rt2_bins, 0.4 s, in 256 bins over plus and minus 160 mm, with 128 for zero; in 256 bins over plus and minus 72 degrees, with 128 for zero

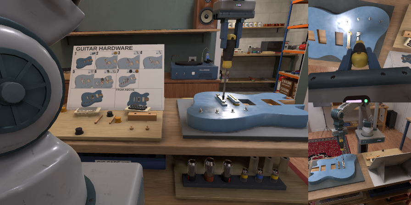R 522 -349 1124, 0 0 -100, -22 98 0, 31. Camera -96 -152 1134, 95 7 -31, 7 -100 -2

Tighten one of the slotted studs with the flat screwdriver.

0 130 125 128 128 128 216 205
